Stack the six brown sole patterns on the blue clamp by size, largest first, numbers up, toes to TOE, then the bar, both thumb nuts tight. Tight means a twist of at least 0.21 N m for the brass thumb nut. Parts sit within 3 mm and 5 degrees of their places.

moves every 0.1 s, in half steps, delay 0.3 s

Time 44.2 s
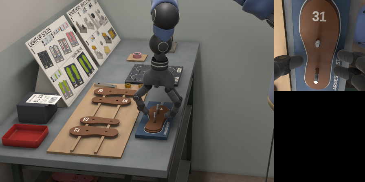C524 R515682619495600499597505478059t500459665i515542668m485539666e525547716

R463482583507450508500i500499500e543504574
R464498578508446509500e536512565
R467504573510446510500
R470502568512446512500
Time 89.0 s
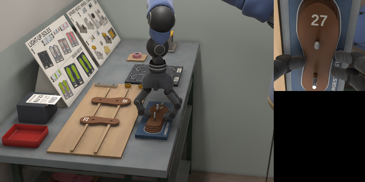C524 R515689619500600499598500480048t500464662i515537664m485532659e520563720

R504480498e508488507
R504468498e510480506
R503446499e518470513
R497430505500504500500m500501500e525466521
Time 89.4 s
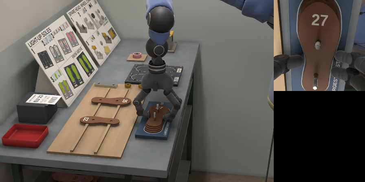C524 R515689619500600499598499480053t500459664i515537664m485533661e520563720

R479436525500522504500e532474537
R459456543500540507500e533488551
R450478554499550509500
R450492554498554511500
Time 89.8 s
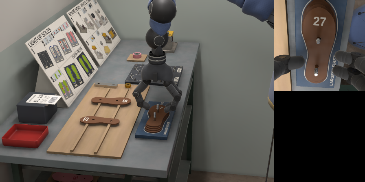C524 R515679619500600499598500479052t500462662i515537664m485536663e524557722

R455502550497556512500
R458504545496554514500e524498535
R460502544495554513500e531480530
R461500542495554513500e526492531
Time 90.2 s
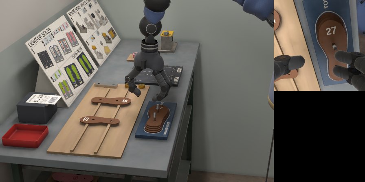C524 R503674631493600498583505444053t500462662i515537664m485537663e531557735

R460502544493554512500e521518540
R458504545490554513500e520524542
R458504548490554513500
R459502546489552515500
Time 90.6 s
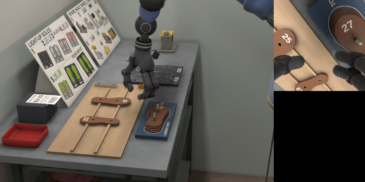C524 R494675641484599499554508416053t500462662i515537664m485537663e536556741

R457502547487552514500
R456502548487550514500e524528542
R458504548488544512500
R462502541490536510500e519538539
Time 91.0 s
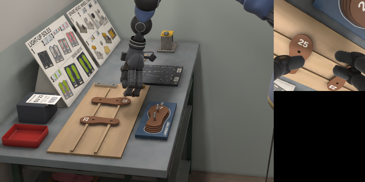C524 R485676651475597500518504402053t500462662i515537664m485537663e540561749

R472502532492526507500e514538531
R481500521494516506500
R492498509498508503500
R499496502
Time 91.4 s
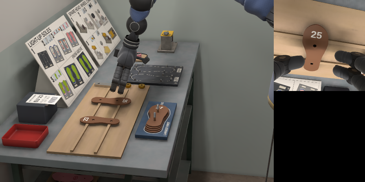C524 R477677660469595500490497401053t500462662i515537664m485537663e543565754

hold
hold
R497506498500500496500t500501499
R489514496500500488500t500503499i500498499m500498499
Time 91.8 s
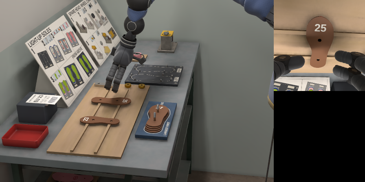C524 R474677663467594500482494402053t500462662i515537664m485537663e545568757

R478524494500500477500t500501499i500499498m500499499
R472530493500500468500t500501500i500499500m500498500
R474542494500500461500t500499500i500500499m500500499
R479548492500500461500
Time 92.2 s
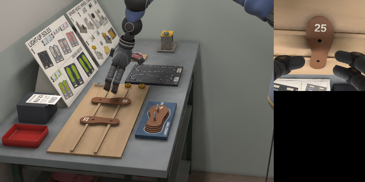C524 R473679663471596500482495402051t500463661i515537664m485537663e543568756

R490540497501500475500t500500499e461518459
R498526499e484510484
R504512500500500500500
R503508499
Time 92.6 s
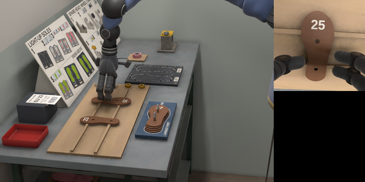C524 R468688662496600500481499402050t500463661i515536662m485535662e533571745

R501506498
R499504497
hold
hold
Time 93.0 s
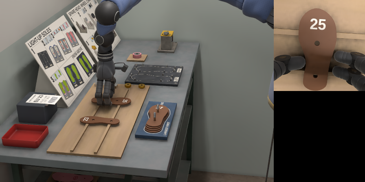C524 R468693662501600500481500402050t500463660i515536662m485536662e531572743

Rm500501501
hold
Rt500504499i500496498m500496499
Rt500505499i500495498m500495499
hold
R503498499t500498500i500502500m500495500
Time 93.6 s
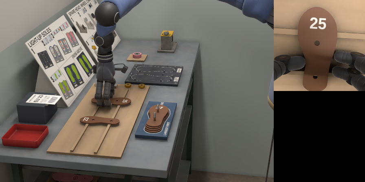C524 R467694662500600500482500402050t500463660i515536662m485535661e531573743

Ri500502500m500495500
Rm500495500
Rt500501500i500499500m500499499
Rt500503499i500497499m500499499
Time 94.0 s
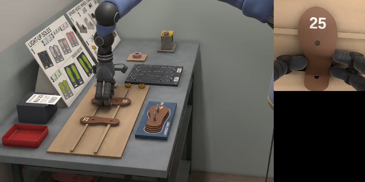C524 R467694662500600500482500402044t500465659i515534661m485530660e531573743

Rt500505499i500496499m500498499
Rm500497499
Rt500504498i500497499m500496499
Rt500506498i500495499m500494499
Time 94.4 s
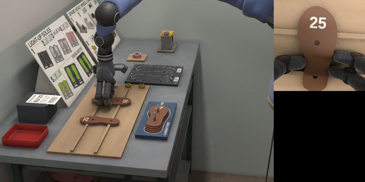C524 R467694662500600500482500402043t500465659i515533660m485528660e531573743

R501494498
hold
R503494499t500504499i500497499m500496499
R504494498t500503499
R504492498
R501488498
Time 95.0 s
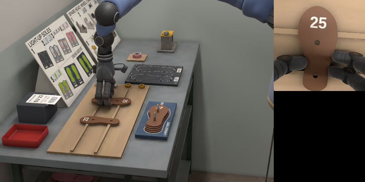C524 R467693662500600500481500402040t500467659i515532660m485527660e531572743

R501480498
R503468499
R504454498500496500500
R505442496500484500500e510472499
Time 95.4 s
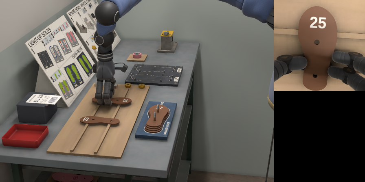C524 R467692662500600500481500402040t500467659i515531660m485527660e531572743

R509434492500472500500e511464497
R525436480502462501500
R542446464501456498500
R553466452501450498500
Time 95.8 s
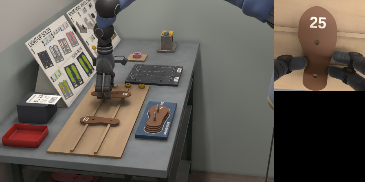C524 R467684662500600499486499401040t500467659i515531660m485527660e533568743

R559482446501446498500e497480485
R562492446500444500500e495482481
R561496447500444500500
R560498449501444498500
